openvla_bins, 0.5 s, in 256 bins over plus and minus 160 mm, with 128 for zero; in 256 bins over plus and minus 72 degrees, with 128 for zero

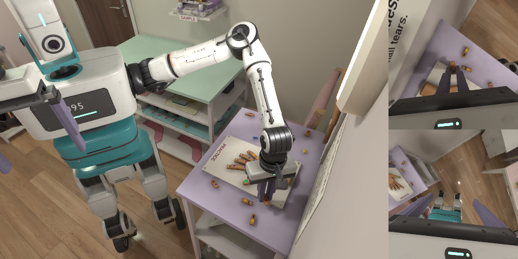R -293 48 447, 9 72 69, -94 28 -18, 128. L 225 214 737, 10 73 68, -99 17 -4, 16. Base. Camera 739, -9 -72 -69

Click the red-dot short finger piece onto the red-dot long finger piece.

128 128 128 128 128 128 255 97 76 176 124 96 99 0 128 128 128
